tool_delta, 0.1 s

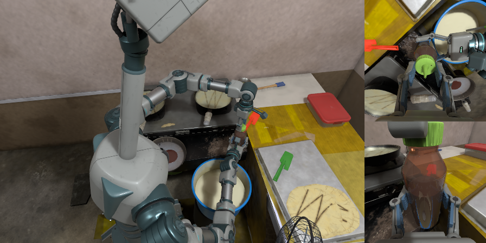R 252 991 768, 41 16 90, 91 -1 -41, 59. L 245 884 763, -1 100 -1, -58 -1 -81, 39. Base. Camera 1133, -4 74 67, 100 6 0

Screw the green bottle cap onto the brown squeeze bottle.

R501500500500500500491 L500500502500500500462 B500500500
